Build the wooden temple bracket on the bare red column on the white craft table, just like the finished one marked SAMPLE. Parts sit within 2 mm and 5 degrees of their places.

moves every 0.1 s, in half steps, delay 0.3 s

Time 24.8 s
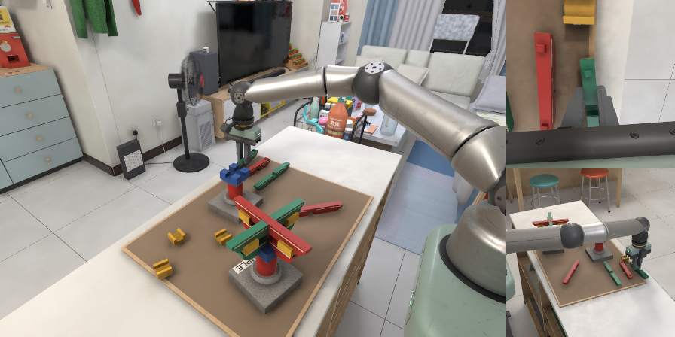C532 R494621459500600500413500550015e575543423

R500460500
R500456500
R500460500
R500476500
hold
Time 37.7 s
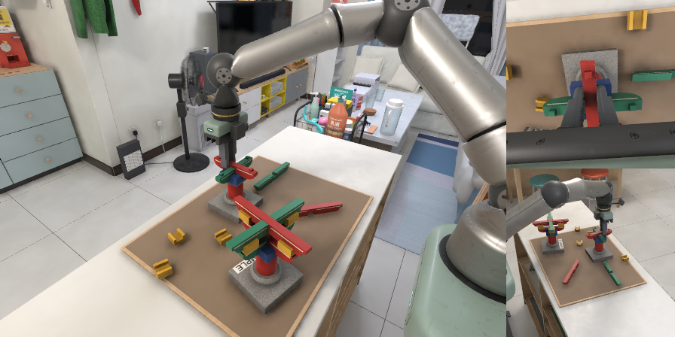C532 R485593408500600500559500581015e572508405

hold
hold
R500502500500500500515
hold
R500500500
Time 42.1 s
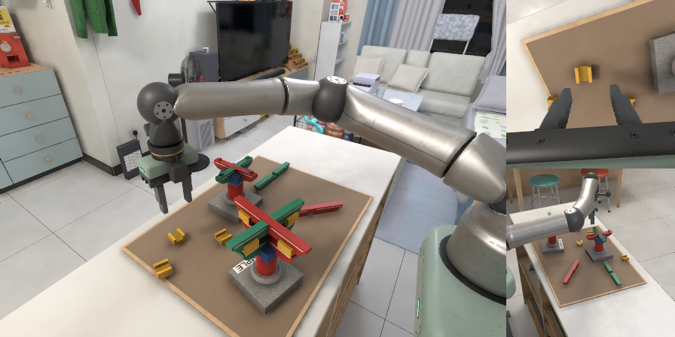C532 R458600374500600500574500567048e544548404

R513500545500508500500 B500500520
R514500546500508500500 B500500521
R514500546500508500500 B500500521
R515500548500508500500e522506521 B500500521
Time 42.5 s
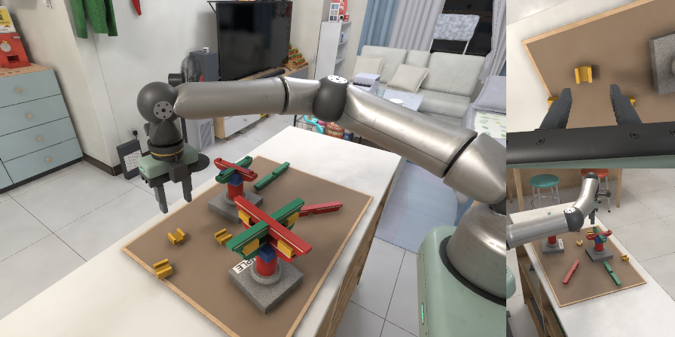C532 R458599374500600500575500567048e544547403

R516500550500508500500 B500500522
R516500552500510500500 B500500523
R516500550500510500500 B500500523
R516502550500508500500 B500500524
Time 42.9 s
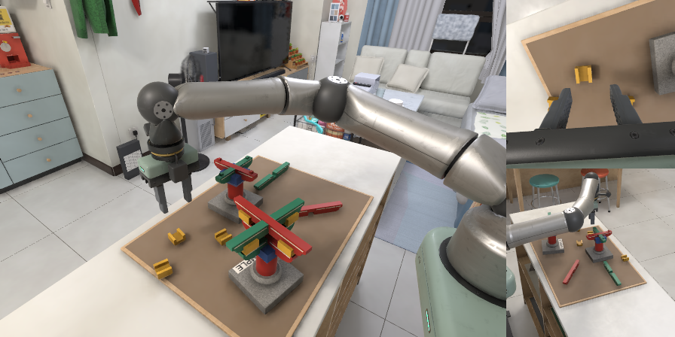C532 R458600374500600500574500567048e544547403

R515500554500510500500 B500500524
R517498554500510500500 B500500524
R517500554500510500500e523504523 B500500524
R514500553500510500500e523510523 B500500524
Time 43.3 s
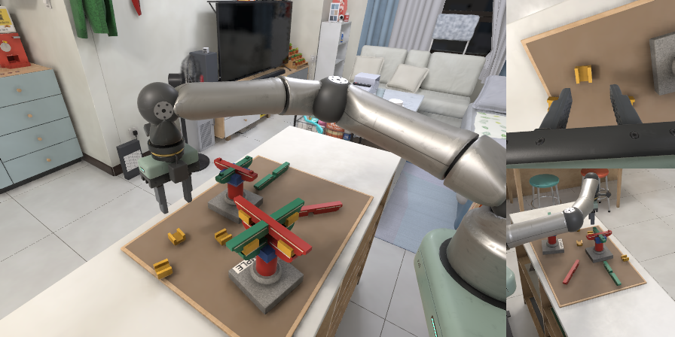C532 R458600374500600500574500567048e544547403

R515500554500510500500 B500500524
R517500554500510500500 B500500524
R517500554500510500500 B500500525
R517500554502508499500 B500500525
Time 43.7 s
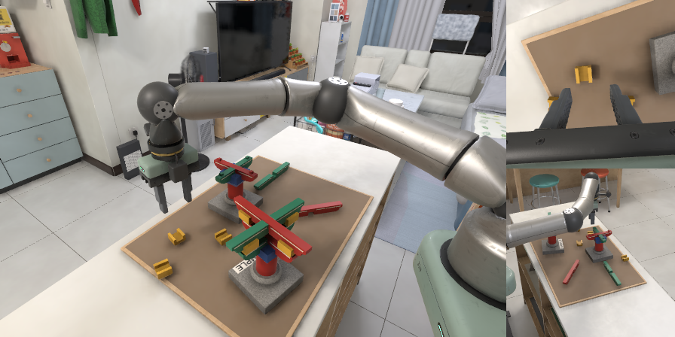C532 R458599374500600500575500567048e544548402

R515500554502508499500 B500500524
R514500553500510500500 B500500523
R516500552500510500500 B500500523
R516500552500510500500e525504522 B500500523
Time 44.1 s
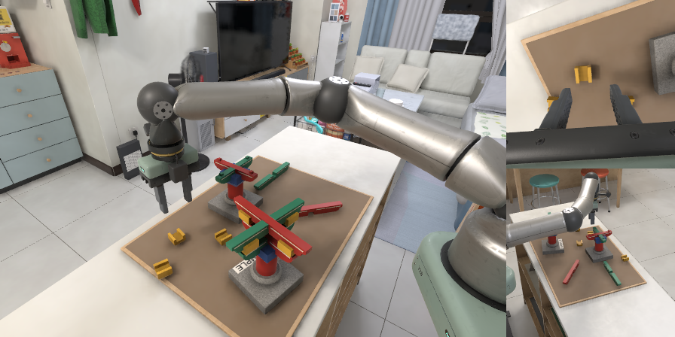C532 R458599374500600500574500567048e545547402

R516500550500510500500e522508521 B500500523
R515502548500510500500 B500500523
R515500548500508500500 B500500522
R514500546500508500500 B500500521
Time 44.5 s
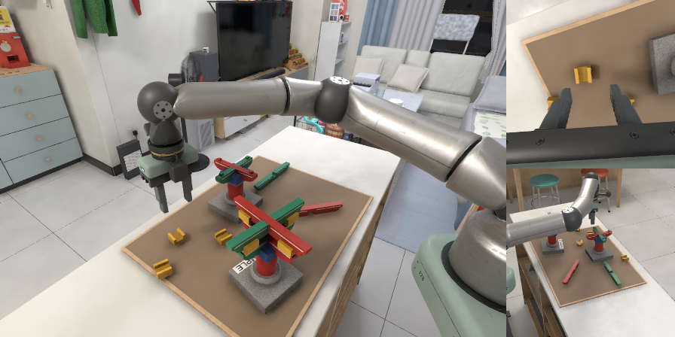C532 R458599374500600500574500567048e545547401

R514500546500508500500 B500500521
R513500545500508500500 B500500520
R512500543500508500500 B500500519
R511500541500508500500 B500500519
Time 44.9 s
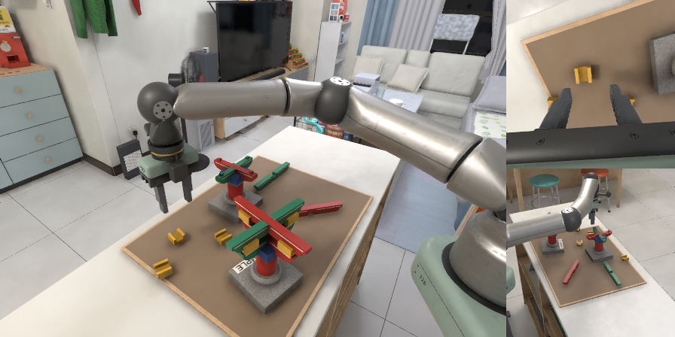C532 R458600374500600500575500567048e545548401

R512500538500506500500 B500500518
R512500536500506500500e515504515 B500500517
R512500536500506500500e515504515 B500500516
R510500533500506500500e515502513 B500500515
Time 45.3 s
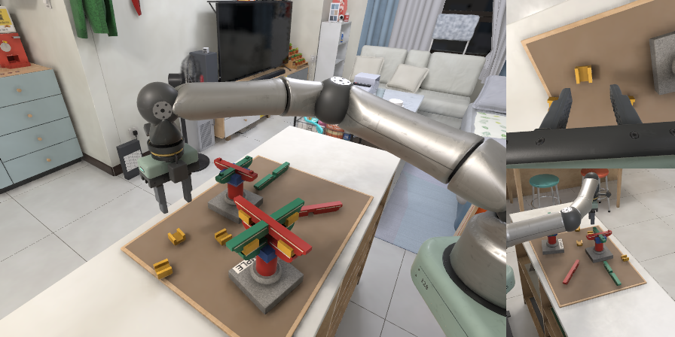C532 R458600374500600500575500567048e545547400

R509500531500506500500e512504512 B500500514
R508500529500506500500 B500500513
R508500527500504500500 B500500512
R507500525500504500500 B500500512
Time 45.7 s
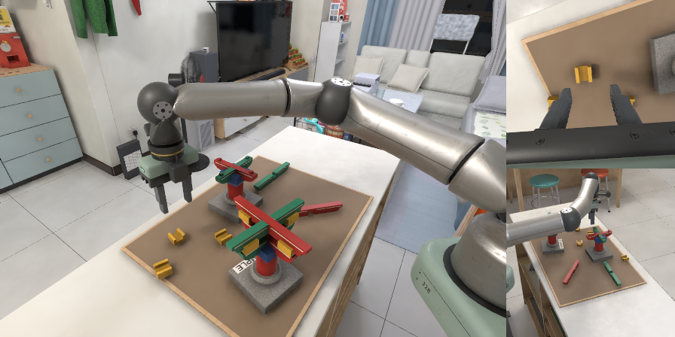C532 R458599374500600500574500567048e545548400

R506500524500504500500 B500500511
R505500522500504500500 B500500509
R505500517500504500500 B500500508
R505500515 B500500507
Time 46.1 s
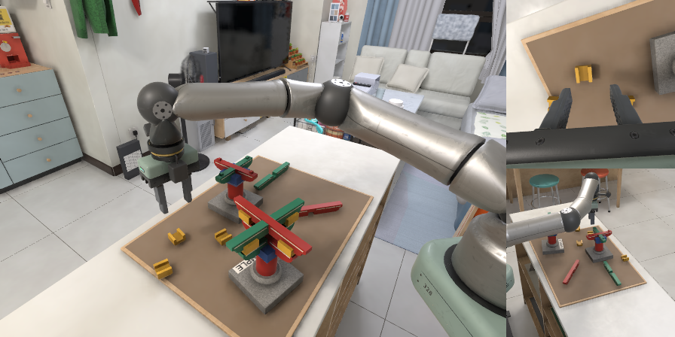C532 R458600374500600500574500567048e545548400

R503500512502502499500 B500500506
R502500510 B500500504
R502500505500502500500 B500500503
R502500505
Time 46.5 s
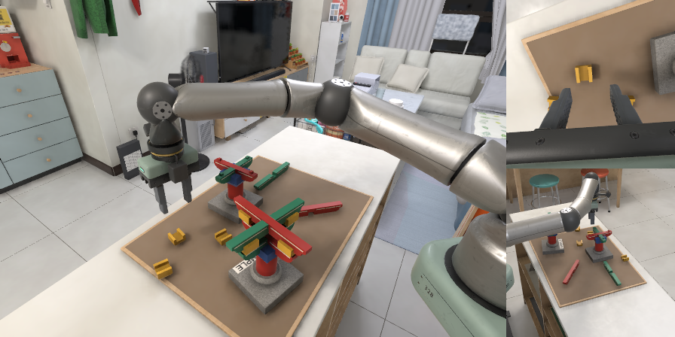C532 R458600374500600500574500567048e545548399

B500500501
hold
hold
R495518493e496496495
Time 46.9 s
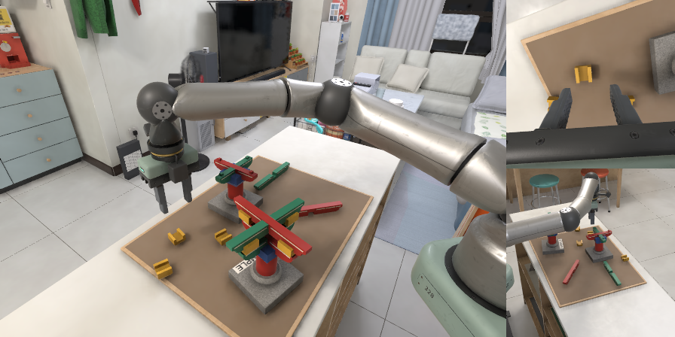C532 R458600374500600500574500567048e545548399

R491536489e494490492
R490550487500502500500e491488489
R493556490e491488489
R496548495e494488492
R499534498e497486493
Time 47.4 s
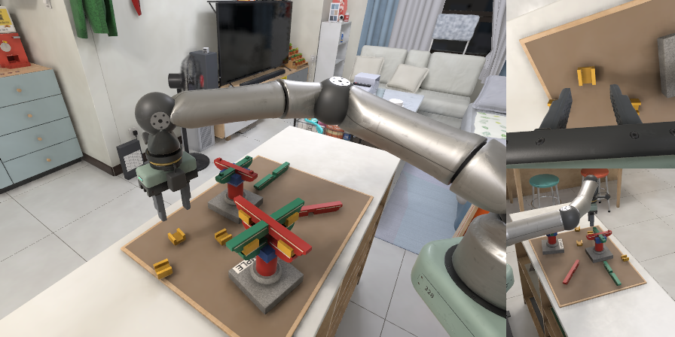C532 R457604373500600500574500567048e544547398

R500516500e498490496
hold
R500500500
hold
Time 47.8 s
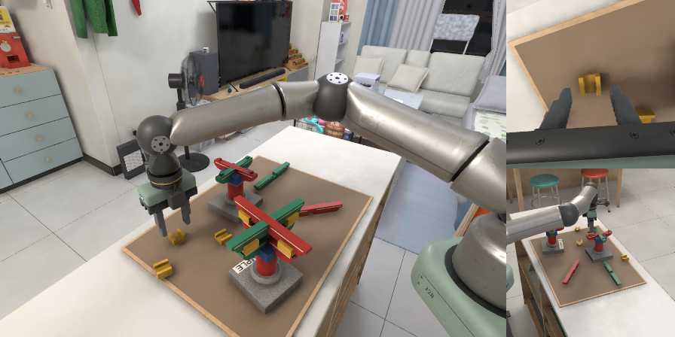C532 R456614371500600500575500566048e543544396

R500502500
R500510500
R500520500e498496496
R499528498e494490492
R500530500e494492492
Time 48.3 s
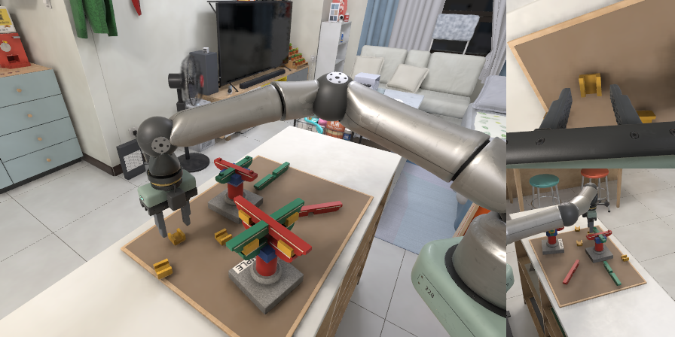C532 R456615371500600500575500566048e543544396

R501526502e495494493
R500518500e495494493
R499510498e497488493
Re498490495
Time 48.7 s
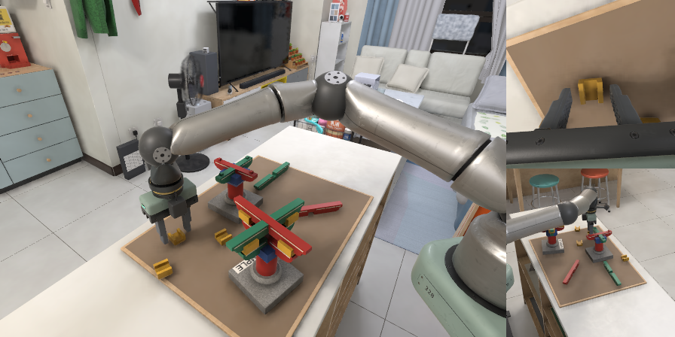C532 R456620371500600500575500566048e542543395

hold
hold
R500500500500500500460
R501500502500500500460
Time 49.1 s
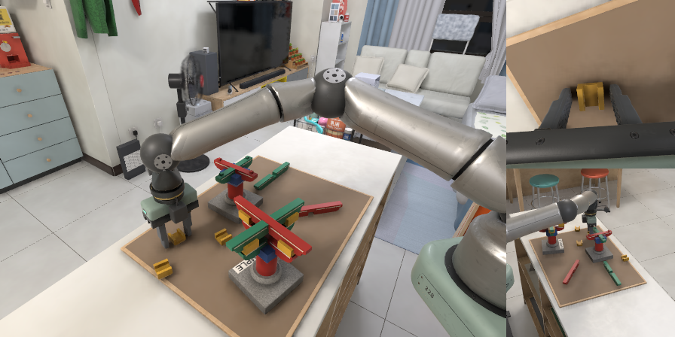C532 R456623371500600500575500566048e541541393

R500500500500500500460
R500500500500500500490
R500496500500500500490
R500478500500500500490
R500460500
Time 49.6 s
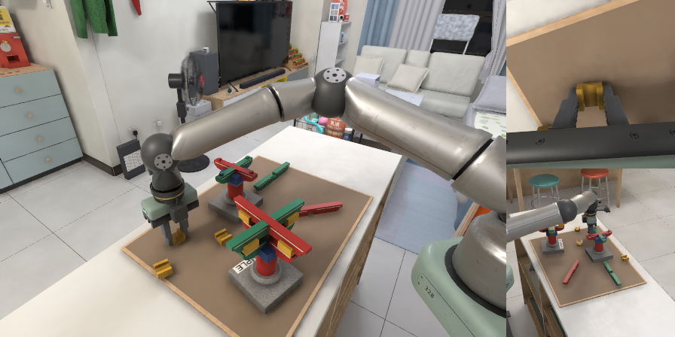C532 R456623371500600500575500566029e541541393

R500454500
R500462500
R500478500
hold
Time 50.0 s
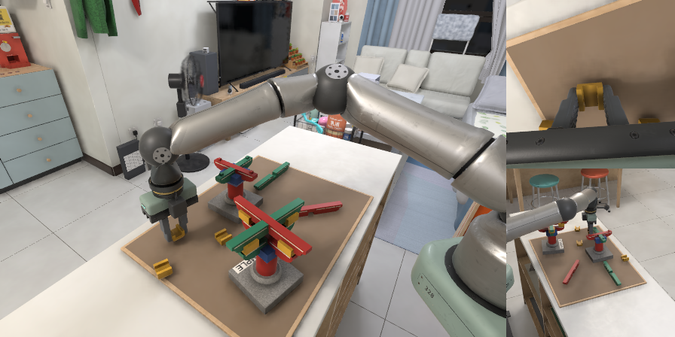C532 R456618371500600500575500566029e542538393

hold
hold
R509480505
R520458511500498500500
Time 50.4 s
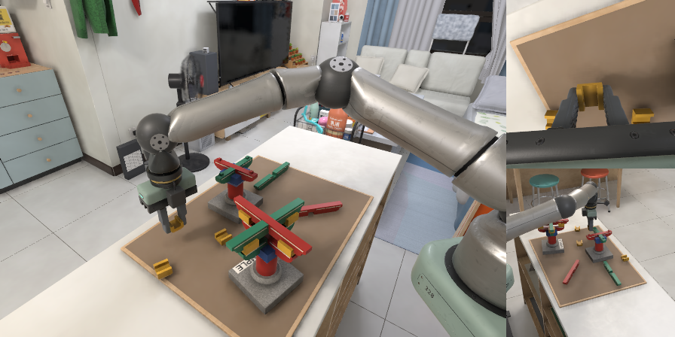C532 R456613371500600500575500566029e542535393

R538442522500494500500
R553438531500492500500
R564434535500492500500
R567436538499490498500
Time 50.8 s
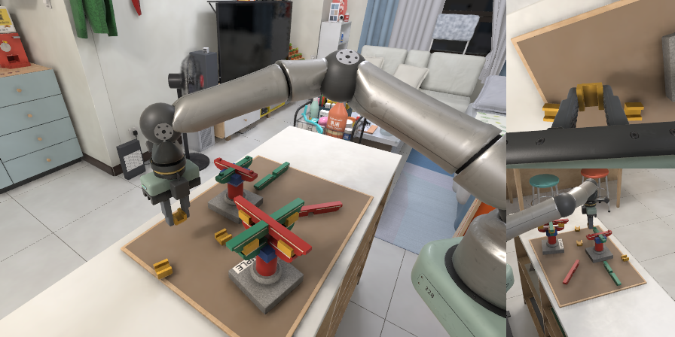C532 R460607373500600500574500567029e545532394

R570440539499490498500
R570442539499490498500
R572444540499490498500
R573450542500490500500
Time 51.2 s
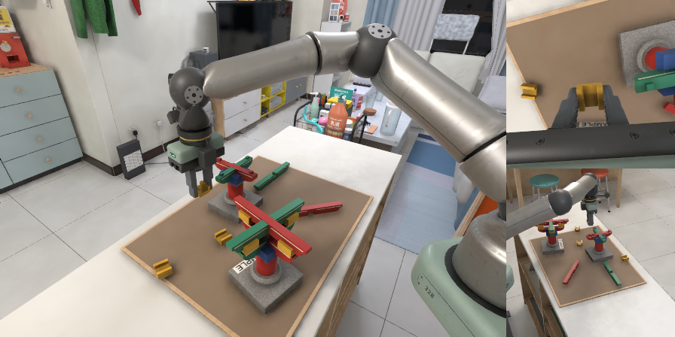C532 R472594380500600500570500572029e559522400

R573460542500490500500
R570476539499490498500
R555506530e554504518
R535532520500496500500
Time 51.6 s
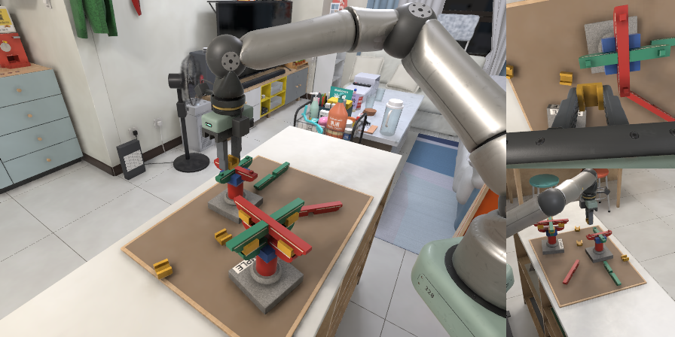C532 R488582389499600500564500577029e577513404

R516542511
R506536504
R500522500
hold
